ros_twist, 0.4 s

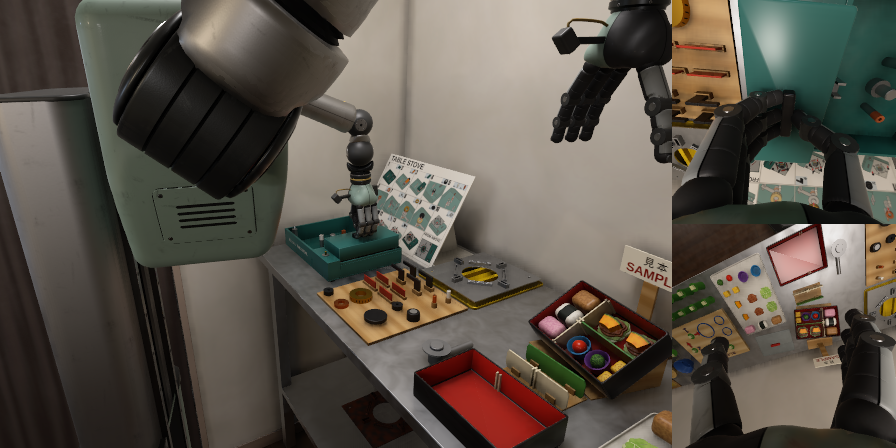R 550 -103 1334, 0 0 -100, 0 100 0, 126, tips 0 -75 145, 23 74 147, 0 74 147, -23 74 147. L 400 587 966, 2 -2 -100, -28 96 -2, 7, tips 0 16 144, 23 -9 146, 0 -9 146, -23 -8 147. Base. Camera 99 -581 1432, 18 92 -34, 98 -20 -3

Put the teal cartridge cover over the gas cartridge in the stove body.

right_twist: {linear: {x: 0.000, y: 0.000, z: 0.000}, angular: {x: 0.00, y: 0.00, z: 0.00}}
right_gripper: {position: 0.126}
right_thumb: {thumb_x: 0.000, thumb_y: 0.000, thumb_z: 0.000}
right_index: {index_x: 0.000, index_y: 0.000, index_z: 0.000}
right_middle: {middle_x: 0.000, middle_y: 0.000, middle_z: 0.000}
right_ring: {ring_x: 0.000, ring_y: 0.000, ring_z: 0.000}
left_twist: {linear: {x: 0.004, y: -0.003, z: -0.018}, angular: {x: 0.00, y: 0.00, z: 0.00}}
left_gripper: {position: 0.000}
left_thumb: {thumb_x: 0.000, thumb_y: 0.000, thumb_z: 0.000}
left_index: {index_x: 0.000, index_y: 0.000, index_z: 0.000}
left_middle: {middle_x: 0.000, middle_y: 0.000, middle_z: 0.000}
left_ring: {ring_x: 0.000, ring_y: 0.000, ring_z: 0.000}
cmd_vel: {linear: {x: 0.000, y: 0.000}, angular: {z: 0.000}}
